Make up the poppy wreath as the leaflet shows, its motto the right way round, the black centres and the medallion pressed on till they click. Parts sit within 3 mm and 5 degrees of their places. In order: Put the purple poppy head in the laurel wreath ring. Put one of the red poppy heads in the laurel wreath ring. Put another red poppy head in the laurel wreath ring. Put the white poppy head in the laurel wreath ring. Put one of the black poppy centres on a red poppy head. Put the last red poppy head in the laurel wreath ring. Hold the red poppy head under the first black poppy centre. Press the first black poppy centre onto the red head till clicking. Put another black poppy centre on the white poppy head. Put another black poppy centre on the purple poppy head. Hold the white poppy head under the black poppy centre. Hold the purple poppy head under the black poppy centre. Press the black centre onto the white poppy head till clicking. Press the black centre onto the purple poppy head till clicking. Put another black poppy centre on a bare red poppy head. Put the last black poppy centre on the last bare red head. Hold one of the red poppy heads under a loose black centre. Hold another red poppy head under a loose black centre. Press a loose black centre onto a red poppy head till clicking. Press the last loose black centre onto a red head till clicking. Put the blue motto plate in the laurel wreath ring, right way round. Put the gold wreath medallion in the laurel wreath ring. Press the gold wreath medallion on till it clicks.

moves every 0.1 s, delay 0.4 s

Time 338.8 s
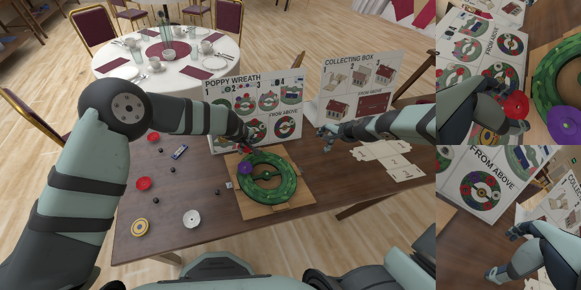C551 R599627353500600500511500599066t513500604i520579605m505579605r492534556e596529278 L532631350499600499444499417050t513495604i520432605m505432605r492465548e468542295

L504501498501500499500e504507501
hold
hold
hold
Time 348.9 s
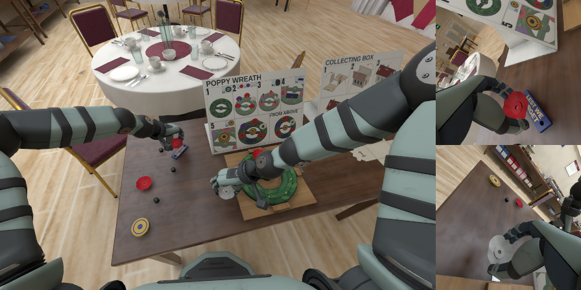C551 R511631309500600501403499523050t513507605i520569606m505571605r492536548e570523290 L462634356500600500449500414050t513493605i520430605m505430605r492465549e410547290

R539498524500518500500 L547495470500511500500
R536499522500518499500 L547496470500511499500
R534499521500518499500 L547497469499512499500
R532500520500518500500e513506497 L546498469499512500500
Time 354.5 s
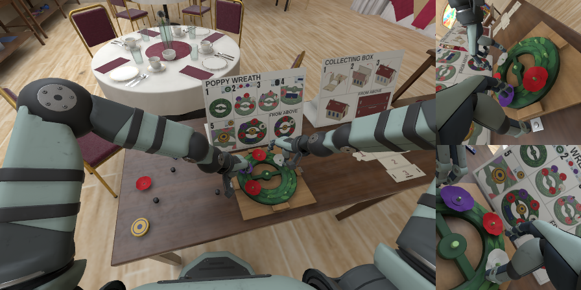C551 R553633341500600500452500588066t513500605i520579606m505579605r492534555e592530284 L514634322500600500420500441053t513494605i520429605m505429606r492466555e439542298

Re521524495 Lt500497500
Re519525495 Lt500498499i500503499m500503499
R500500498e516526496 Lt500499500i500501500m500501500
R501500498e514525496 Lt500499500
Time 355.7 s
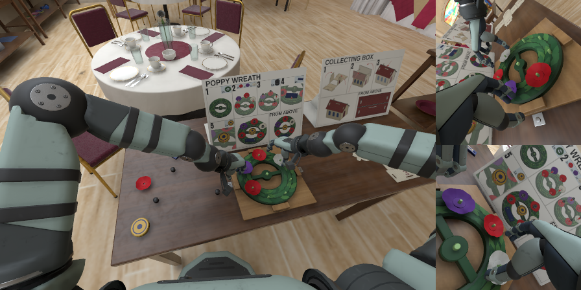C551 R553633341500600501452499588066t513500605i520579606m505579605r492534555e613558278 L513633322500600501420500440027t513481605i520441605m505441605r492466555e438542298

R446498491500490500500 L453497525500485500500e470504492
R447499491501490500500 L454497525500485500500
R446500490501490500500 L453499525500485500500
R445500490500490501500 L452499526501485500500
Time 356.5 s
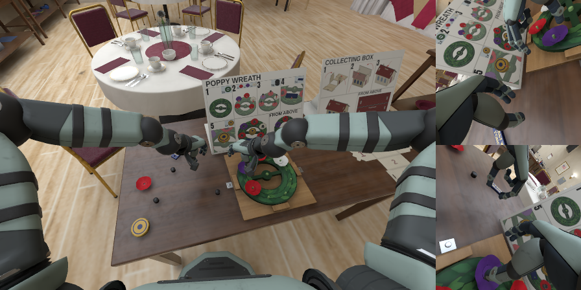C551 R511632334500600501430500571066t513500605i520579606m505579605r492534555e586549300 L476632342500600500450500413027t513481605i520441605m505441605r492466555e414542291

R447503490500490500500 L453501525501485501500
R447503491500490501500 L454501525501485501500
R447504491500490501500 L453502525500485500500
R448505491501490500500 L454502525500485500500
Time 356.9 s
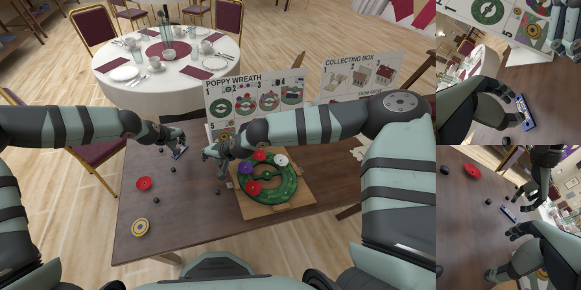C551 R488633329500600500420500560066t513500605i520579606m505579605r492534555e567551307 L456632354500600500470500405027t513481605i520441605m505441605r492466555e407545287

R448505490501490500500e455512499 L454503525501485500500
R448505490500490501500e458519498 L454504525501485500500
R449506491500490501500e457521495 L454505525500485500500
R452507491500490501500e455517490 L457506524500486501500
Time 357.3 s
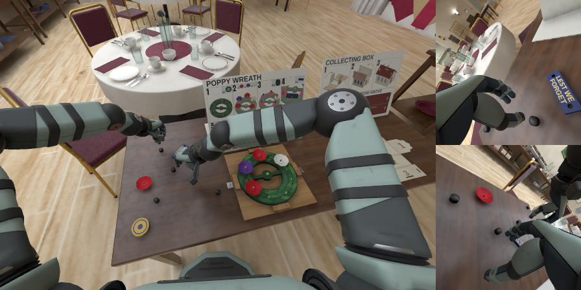C551 R463635325501600500411500545066t513500605i520579606m505579605r492534555e546553309 L433633366500600500495500400027t513481605i520441605m505441605r492466555e405548287

R459506492500492500500e461515488 L464508520501488501500
R469505493501494500500 L473507515501491501500
R480503495501496501500 L484504510501494500500
R491502497 L492502504500496500500
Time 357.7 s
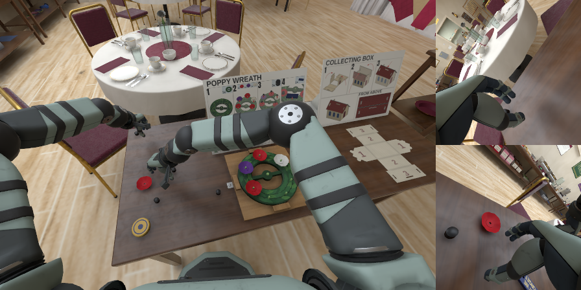C551 R443638321500600500406500533066t513500605i520579606m505579605r492534555e528561306 L415636376500600500514500401027t513481605i520441605m505441605r492466555e407555291

R497500499500499501500 L498500501
hold
hold
hold
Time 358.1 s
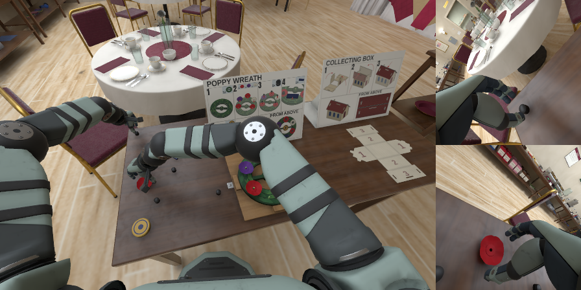C551 R431641319500600500403500525066t513500605i520579606m505579605r492534555e519564303 L405639382500600500526500404027t513481605i520441605m505441605r492466555e410560294

hold
R502499499
R504499499 L502499498
hold
L502498499
hold
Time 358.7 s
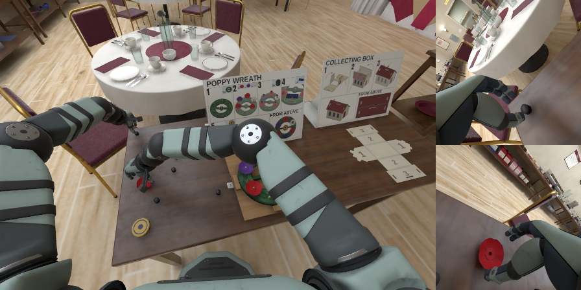C551 R430641319500600500403500525066t513500605i520579606m505579605r492534555e518565303 L404639383500600500527500404027t513481605i520441605m505441605r492466555e410560294

hold
R499506498500500499500 L500509498
R497512496t500501500i500499500m500498500 L500518498t500497500m500502500
R498515496t500505500i500496500m500495500 L500519498t500494500i500504500m500505500
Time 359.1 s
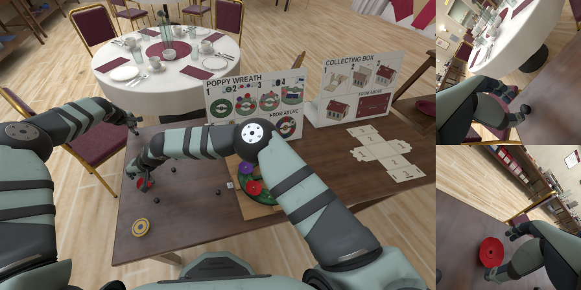C551 R431641319500600500403500525066t513500605i520579606m505579605r492534555e519564303 L404639383500600500527500404027t513481605i520441605m505441605r492466555e410560294

R500512499 L501513499
R502507499i500496500m500495500 L501507499t500495500m500505500
Rt500504500i500496500m500495500 Lt500495500i500504500m500505500
R501500499t500504500i500496500m500495500 L501499498t500495500i500504500m500505500
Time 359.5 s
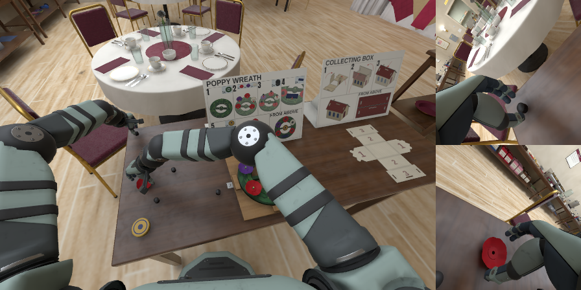C551 R430644318501600500403501525066t513500605i520578606m505578605r492534555e517567302 L404644383500600500527500404026t513480605i520441605m505442605r492466555e411564295

Rt500504500i500496500m500495500 Lt500495500m500505500
Rt500499500i500496500m501500500 Lt500499499i499500500m500501499
Ri500496500m500501500 Lt500494498i499501500m500502499
Ri500495500 Lt500491497i499502499m500503498r500500497
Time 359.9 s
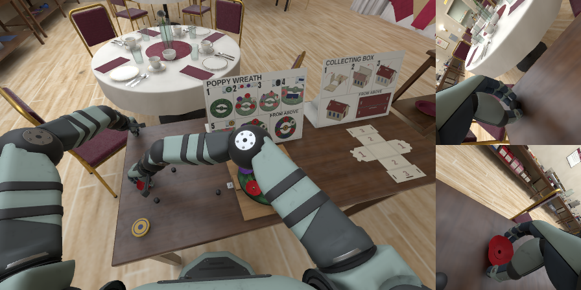C551 R430647318501600500403500525055t513505605i520573606m505572605r492534555e516568302 L404647383500600500527500404014t513474605i520446605m505448605r492466555e411565296

Ri500495500 Li500503499
R501498499t500504500i500499500m500498500 L501498499t500493498
R501493499t500510500i500499500m500496500r500500498 L501493499i500504499r500500498
R504489498500500501500 L503488497500501500500r500500498
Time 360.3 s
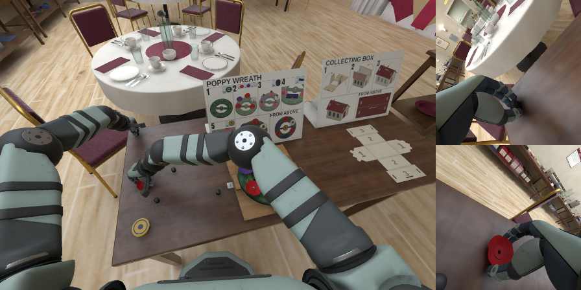C551 R430647318501600500403500525053t513504605i520569606m505571605r492534555e516569302 L404648382500600500527500404013t513473605i520446605m505449605r492466555e411565296

R516487499500502501500i499496500m500496500r500500497 L512486489500503500500r500500498
R530487499500504500500i499495499 L522487480500506500500e487484489
R543486500500506500500m500495499r500500498 L534487474500509500500r500499498e486482487
R552487500500508500500m500496499r500500498 L542487471500510500500e490482488
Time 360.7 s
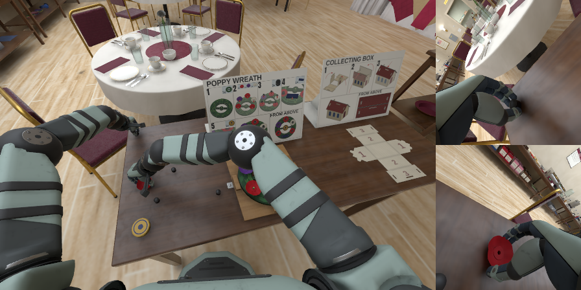C551 R430646318500600500403500525051t513506605i520568606m505570605r492534554e517567302 L404646382500600500527500404011t513472604i520447605m505449605r492466552e411563295

R555488500500508500500 L547487472500511500500e496483492
R556489500500508500500r500500498 L549489474500511500500e500486495
R556490500500508500500 L550491476500511500500r500499499
R555492499499508500500e549493500 L550493477499511500500
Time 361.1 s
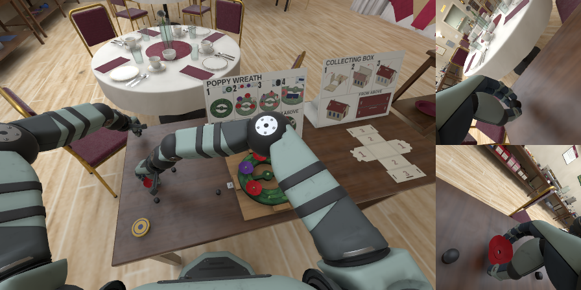C551 R444640319500600500405500531050t513506605i520568605m505570605r492534552e534560308 L415641374500600501517501401011t513472604i520447605m505449605r492466550e405555290

R556493500499508499500t501508500r500501499 L552492479499511500500
R556493500500508499500 L552493480500511500500
R556493500500508500500 L552494481500511500500
R556494499500508500500 L552495482500512500500
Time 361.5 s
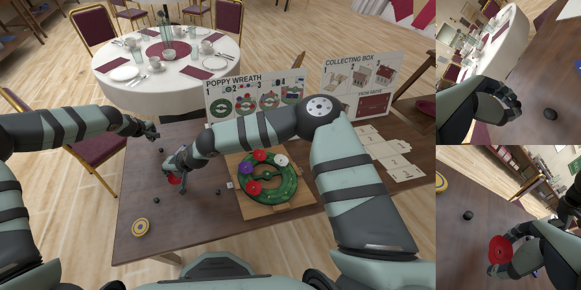C551 R467636319499600500410499543050t513506605i520568605m505570605r492534549e555554310 L436637364500600501501501400011t513472604i520447605m505449605r492465549e406549288

R557495500500508499500e552500480 L553496483500512500500e523498511
R556495500500508499500 L553496483500511499500e525500511
R557496500500508500500 L554497484499511499500e529500512
R556496499500508500500 L553496486500511500500e532498511
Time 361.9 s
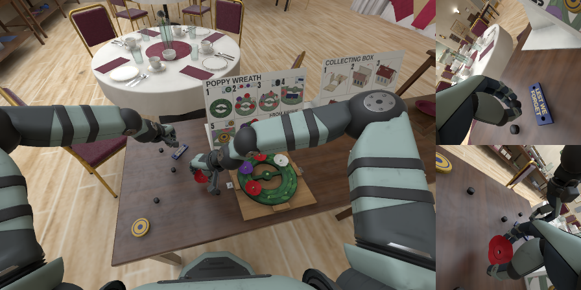C551 R494633320499600500416499555050t513506605i520568605m505570605r492535549e577551305 L460634355499600501482500402011t513472604i520447605m505449605r492464548e414545292

R556497499499508500500 L553497487500511500500e534500511
R556498499499508499500 L553498487500511500500e535503510
R556499499500508499500 L553499489500511500500
R556500499500508500500 L553499490500511499500
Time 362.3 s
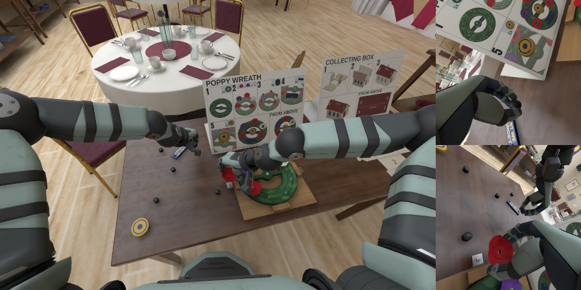C551 R515631321499600500423499563050t513506605i520568605m505570605r492535549e599553292 L480633350500600500468500405011t513472604i520447605m505449605r492464548e425543296

R555502499499508500500 L553499492500511499500
R554504499499508499500 L554500494501512500500
R546506499500507499500 L554501497500512500500
R536507499500505500500 L552502500500511500500
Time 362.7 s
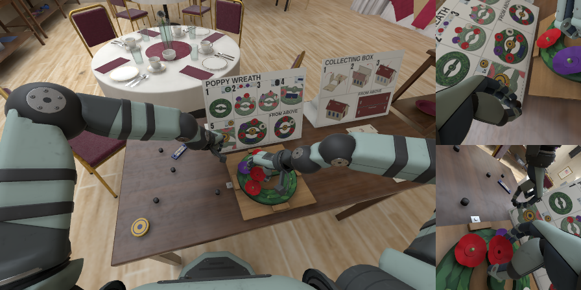C551 R539630321499600500431499572050t513506605i520568605m505570605r492535549e617559273 L503632345500600500452500412011t513472604i520447605m505449605r492464548e441544300

R523506499500503500500 L543503505500509499500
R513504499500502499500 L533504508501507499500
L520502509501505500500
R500499499 L510501506500503500500
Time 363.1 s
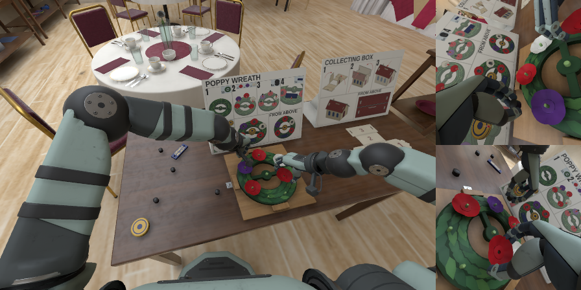C551 R559632322499600500439499579050t513506605i520568605m505570605r492535549e624569256 L527633344500600500438500422011t513472604i520447605m505449605r492464548e458548301

R499499499 L503500503
L500500500
hold
L499499499501500500500
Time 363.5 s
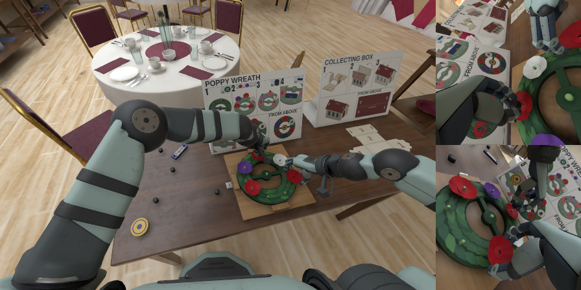C551 R565634322500600500441500581050t513506605i520568605m505570605r492535549e625571253 L539634347499600500431500428011t513472604i520447605m505449605r492464548e467553300

hold
hold
hold
hold
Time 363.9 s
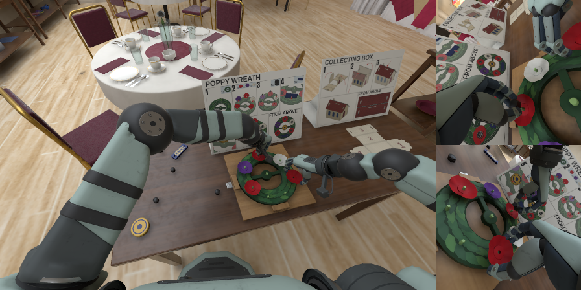C551 R565634322500600500441500581050t513506605i520568605m505570605r492535549e625571253 L540635348500600500430500428011t513472604i520447605m505449605r492464548e468554300

R498499499t499508500i500496500r500501499 L498500499
R497498499 L497500499
hold
L498499499
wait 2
R498502500
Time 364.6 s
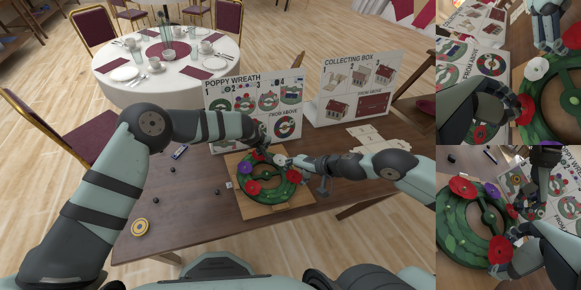C551 R564634322500600500441500581050t512506605i520568605m505570605r492536548e625571254 L540635348500600500430500428011t513472604i520447605m505449605r492464548e467553300

R498505501t501508500
R499506501 Lt501494499i499504499
R499506500
R499508499
R499510498t501506500i499497500m500497500
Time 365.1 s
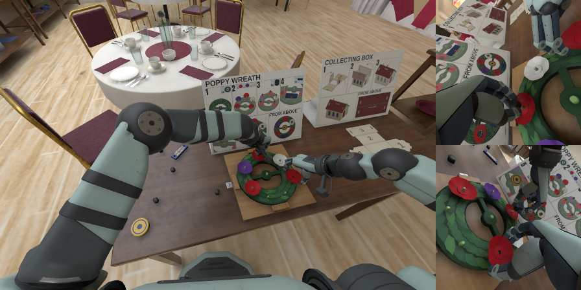C551 R564635323500600500441500581050t512506605i520568605m505570605r492536548e624571255 L540635348500600501430500428011t513472604i520447605m505449605r492464548e467553300

R499508499t500502500i500499500m500499500
R499505499t500499500i500501500m500501500
hold
R499501499t500499500i500501500m500501500
